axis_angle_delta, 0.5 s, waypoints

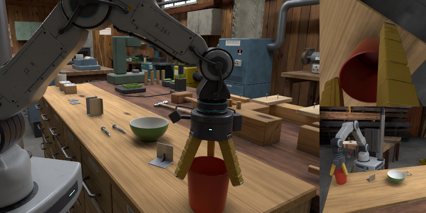R 519 110 78, 0 0 -100, 0 -100 0, 101. Camera 541 -433 366, -23 94 -24, 97 24 0

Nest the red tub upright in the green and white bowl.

position: 0.0 0.0 0.0; gripper: 8.3
